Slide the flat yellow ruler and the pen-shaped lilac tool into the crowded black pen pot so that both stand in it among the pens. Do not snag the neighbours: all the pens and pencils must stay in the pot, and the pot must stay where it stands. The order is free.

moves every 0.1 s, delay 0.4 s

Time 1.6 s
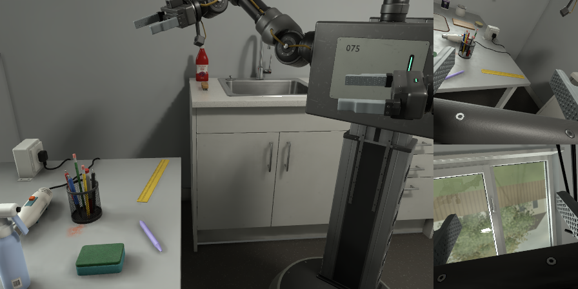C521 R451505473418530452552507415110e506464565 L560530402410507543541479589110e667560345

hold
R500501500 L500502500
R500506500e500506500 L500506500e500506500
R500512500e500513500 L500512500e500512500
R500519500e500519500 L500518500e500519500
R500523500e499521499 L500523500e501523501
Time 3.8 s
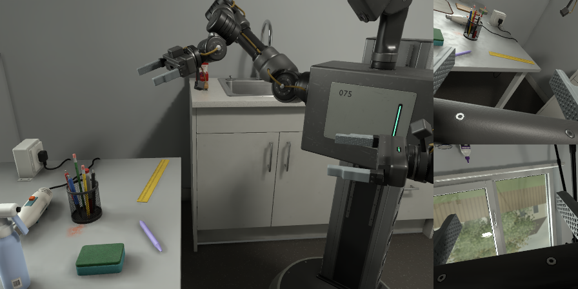C521 R451538473418530452552507415110e505495565 L560563402410507543541479589110e667592345

R500511500e504517501 L501512500e498513497
R501505500
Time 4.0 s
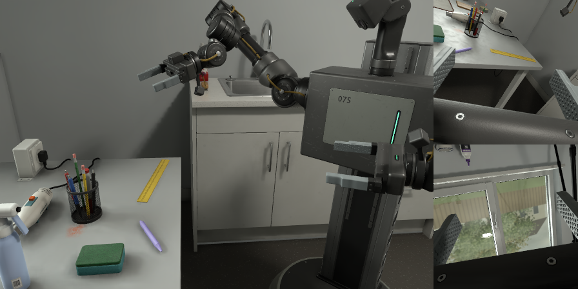C521 R451543473418530452552507415110e505499565 L560568402410507543541479589110e667596345

hold
hold
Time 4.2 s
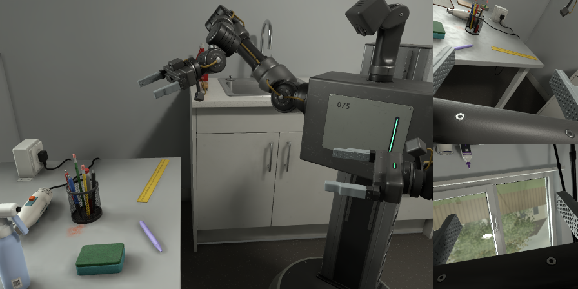C521 R451547473418530452552507415110e505504565 L560572402410507543541479589110e667600345

hold
hold
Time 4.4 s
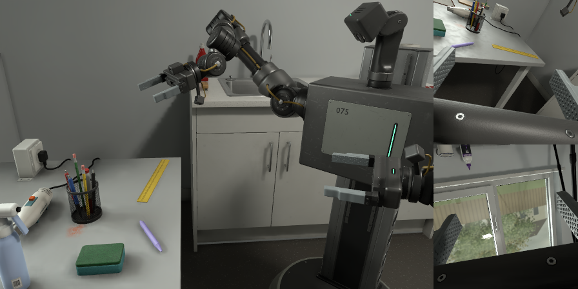C521 R451549473418530452552507415110e506508565 L560574402410507543541479589110e667603345

R499510494503495498490
R499519488507491496478
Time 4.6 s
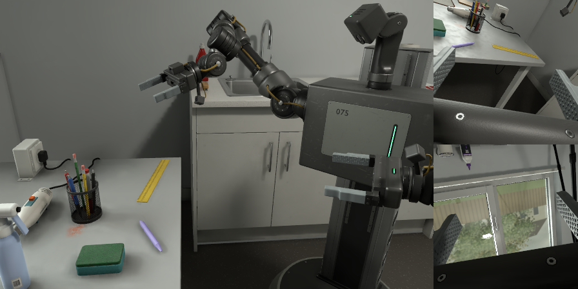C521 R451549473418530452552508415110e506508565 L560574402410507543541480589110e667603344

R498525484509487495500
R498526482510485495466
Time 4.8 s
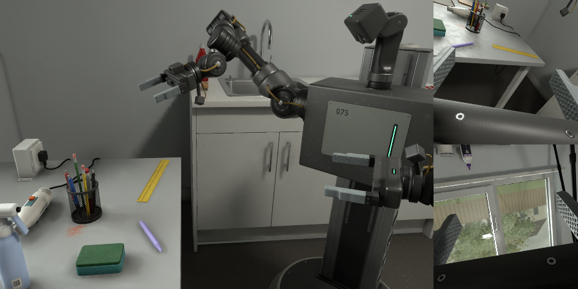C521 R451549473418530452552507415110e506508565 L560574402410507543541479589110e667603345

R499526480510484495500
R498525480510484495483
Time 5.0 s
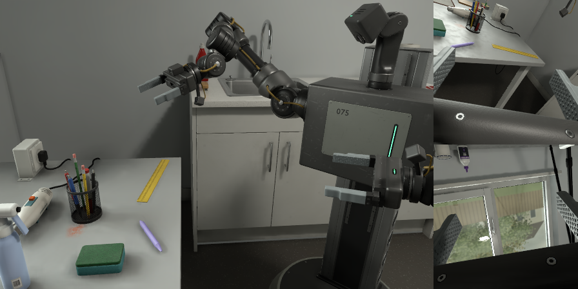C521 R451551471420532449556509418110e505510566 L560574401410507543541479589110e667603345

R497524480509484495500
R498523480508484495488
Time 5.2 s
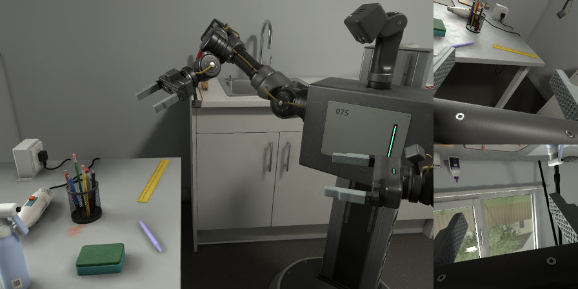C521 R450557468426539445564512424087e501515567 L560574402410507543541479589110e667603345

R498523480508483496500
R498523480508483496493
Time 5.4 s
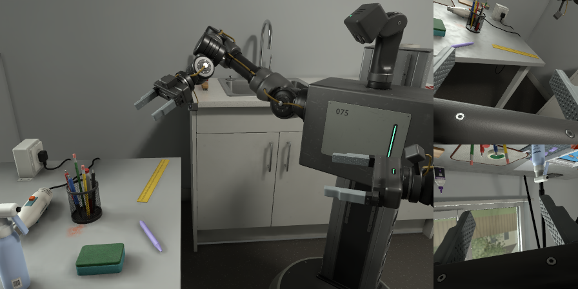C521 R450562464434546440572515433068e497521567 L560574402410507543541479589110e667603345

R498522481507483496500
R498522481506482496500
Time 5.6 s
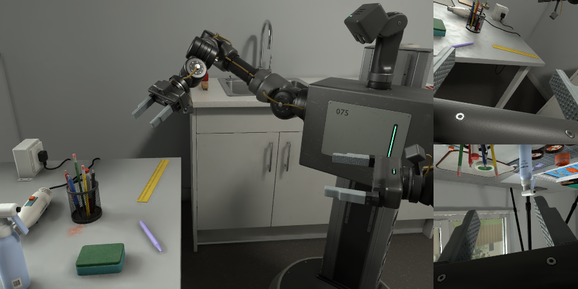C521 R449567459443552436580517442056e494525566 L560574402410507543541479589110e667603345

R499523481505482496500
R499524482505482496500
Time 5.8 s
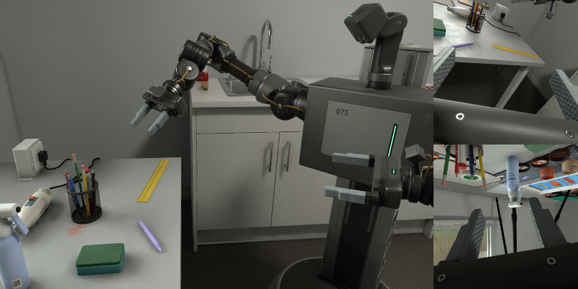C521 R449571455452557433587517453044e491527564 L560574402410507543541479589110e667603345

R500526483505482496500
R500526483504482496500
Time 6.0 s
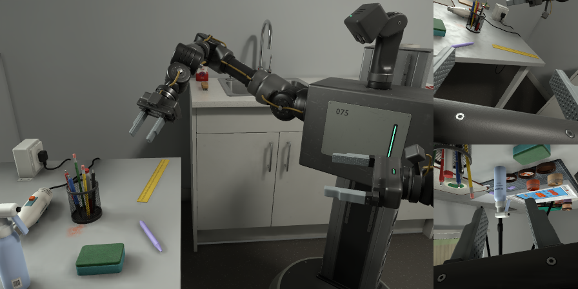C521 R449575452460561432591517462043e489527561 L560574402410507543541479589110e667603345

R501529484504482496500 L500500500
R501530484503481496500
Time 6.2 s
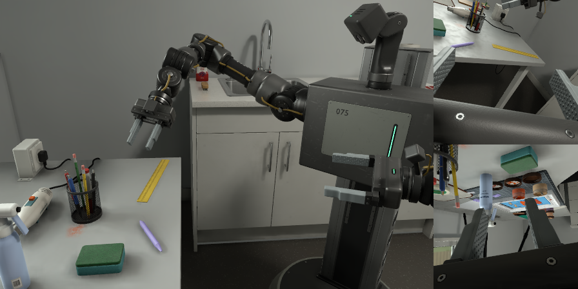C521 R448581447473565429596515477043e487527557 L560574402410507543541479589110e667603345

R502532485502481496500
R503534486502482496500
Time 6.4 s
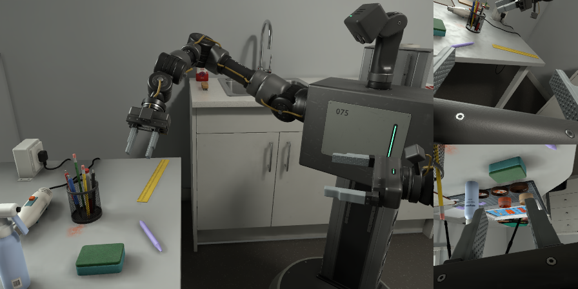C521 R448585445481568429598514487043e484527552 L560574402410507543541479589110e667603345

R504536488501482496500
R505537490501483496500
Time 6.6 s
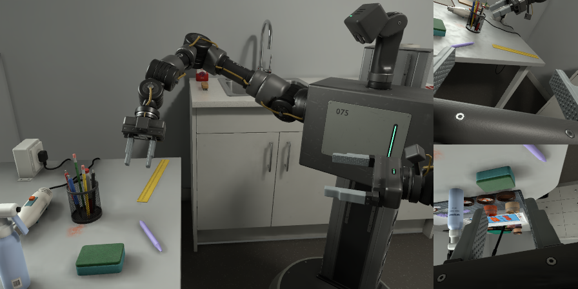C521 R449592441495571430599510504043e482527546 L560574402410507543541479589110e667603345

R505535491500484497500
R504531493499487497500
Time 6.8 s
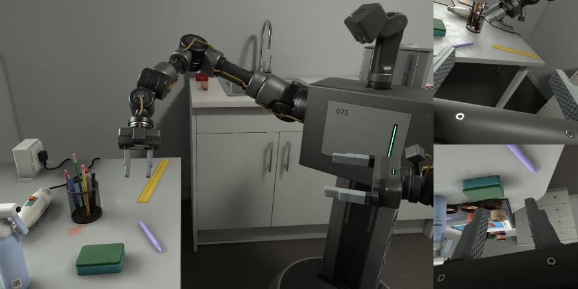C521 R449599437507572431598507518043e479528540 L560574402410507543541479589110e667603345

R504527495499490497500
R504522497500492498500
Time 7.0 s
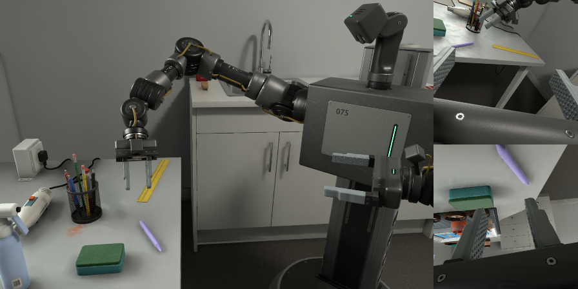C521 R450606435518572433595504530043e476530533 L560574402410507543541479589110e667603345

R503513498500495499500
hold
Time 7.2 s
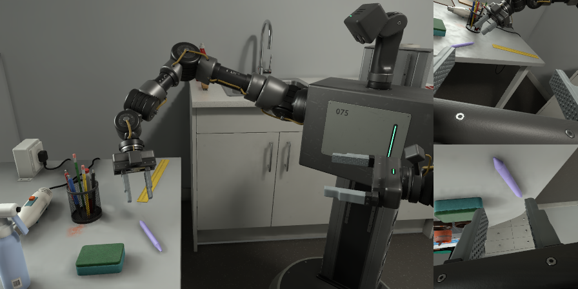C521 R451613433527572436591502540043e473534526 L560574402410507543541479589110e667603345

hold
hold
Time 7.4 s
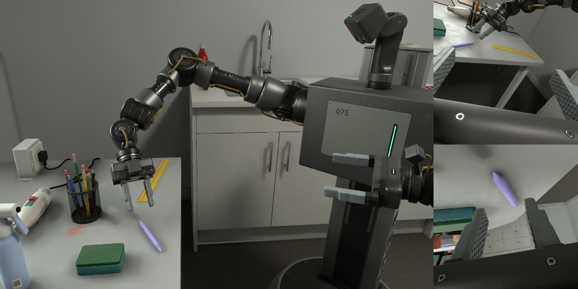C521 R452619432533571437589500546043e472538522 L560574402410507543541479589110e667603345

hold
hold
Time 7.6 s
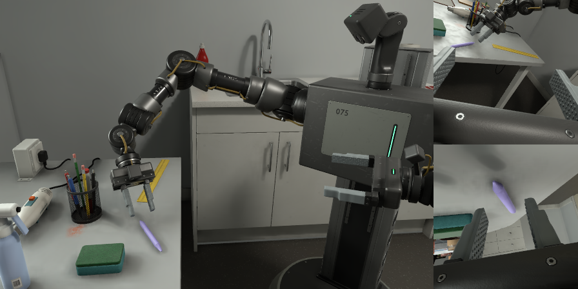C521 R452621432535571439587500549043e471540519 L560574401410507543541479589110e667603345

R500508499
R501515498
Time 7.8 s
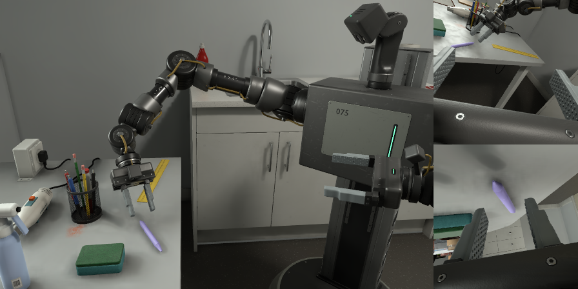C521 R452621432535571438587500549043e471540519 L560574402410507543541479589110e667603345

R502517497
R502513498
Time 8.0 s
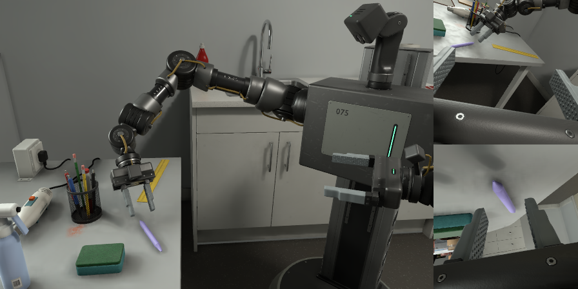C521 R452621432535571438587500549043e471540519 L560574402410507543541479589110e667603345

R501508499
hold
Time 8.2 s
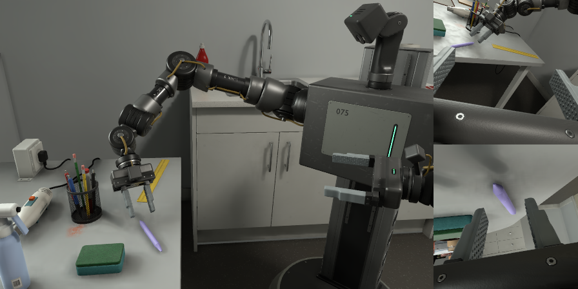C521 R452623432535571438587500549043e471540519 L560574402410507543541479589110e667603345

hold
R500500500500500500460
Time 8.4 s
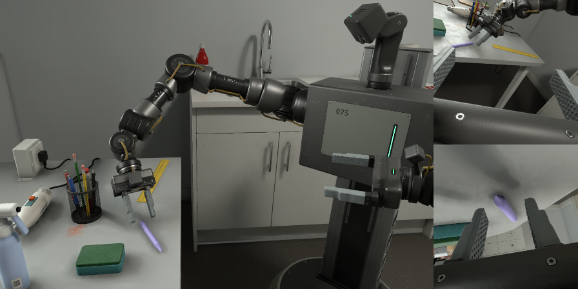C521 R452626431535571438587500549043e470542517 L560574402410507543541479589110e667603345

R500500500500500500460
R500500500500500500460
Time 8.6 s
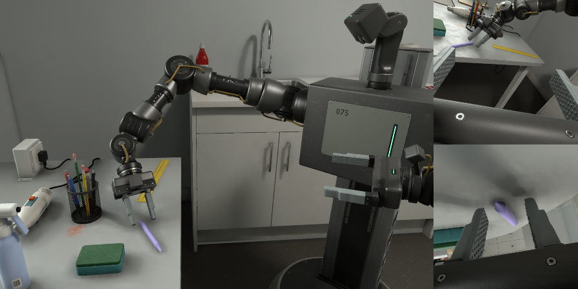C521 R453627431535571438587500549043e470543517 L560574402410507543541479589110e667603345

R500500500500500500470
hold
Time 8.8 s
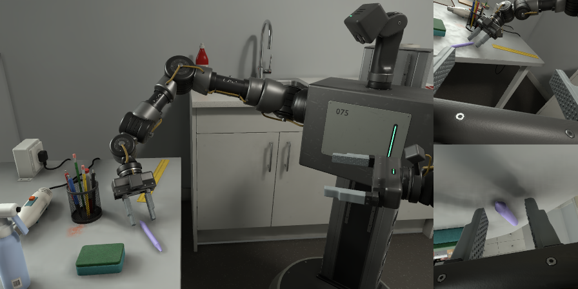C521 R453628431535571438587500549043e470544517 L560574402410507543541479589110e667603345

hold
hold
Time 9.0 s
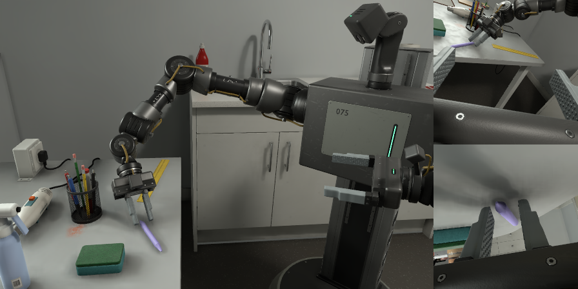C521 R453628431535571438587500549029e470544517 L560574402410507543541479589110e667603345

hold
hold
